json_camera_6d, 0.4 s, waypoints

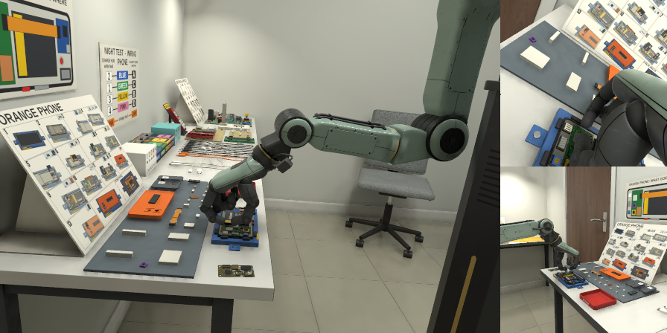R -50 132 798, -7 96 27, -99 -10 7, 3, tips 22 41 128, 25 71 130, 8 54 76, -14 51 67. Base. Camera 376, 8 -96 -27
{"arm": {"position": [-0.050, 0.132, 0.798], "rotation": [-0.093, 0.264, -0.960, -0.993, -0.096, 0.069], "gripper": 0.003, "thumb": [0.022, 0.041, 0.128], "index": [0.025, 0.071, 0.130], "middle": [0.008, 0.054, 0.076], "ring": [-0.014, 0.051, 0.067]}, "base": [0.000, 0.000, 0.000]}

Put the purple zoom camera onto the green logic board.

{"arm": {"position": [-0.080, 0.127, 0.767], "rotation": [0.106, 0.281, -0.954, -0.992, -0.042, -0.123], "gripper": 0.001, "thumb": [0.023, 0.041, 0.128], "index": [0.025, 0.072, 0.130], "middle": [0.008, 0.053, 0.088], "ring": [-0.013, 0.049, 0.079]}, "base": [0.000, 0.000, 0.000]}
